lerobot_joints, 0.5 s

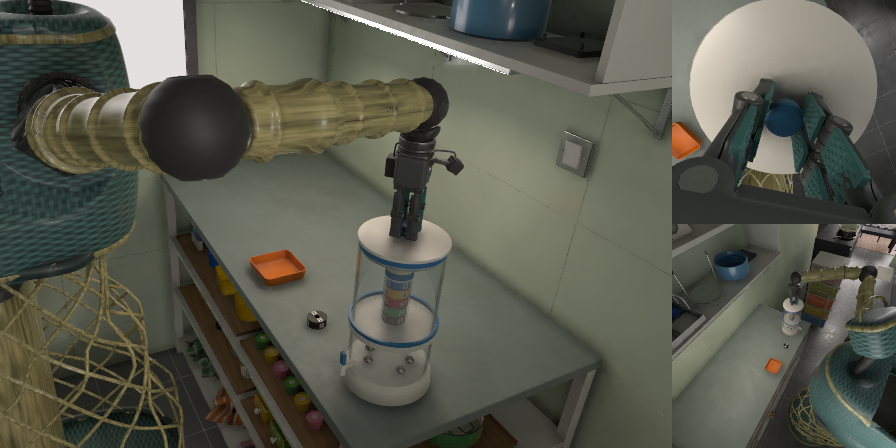R joints 139 66 40 111 -75 -81 73, 649 -442 368, 0 0 -100, -61 -79 0, 28. Torso joints 779. Base. Camera 162 -1319 884, 33 82 -47, 94 -33 7
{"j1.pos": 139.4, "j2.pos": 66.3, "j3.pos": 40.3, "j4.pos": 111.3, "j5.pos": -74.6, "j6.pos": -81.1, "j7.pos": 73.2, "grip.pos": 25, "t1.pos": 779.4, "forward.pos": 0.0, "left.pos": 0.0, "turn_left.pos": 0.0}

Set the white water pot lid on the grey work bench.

{"j1.pos": 141.8, "j2.pos": 64.9, "j3.pos": 41.0, "j4.pos": 110.8, "j5.pos": -72.0, "j6.pos": -83.3, "j7.pos": 73.4, "grip.pos": 0, "t1.pos": 779.5, "forward.pos": 0.0, "left.pos": 0.0, "turn_left.pos": 0.0}
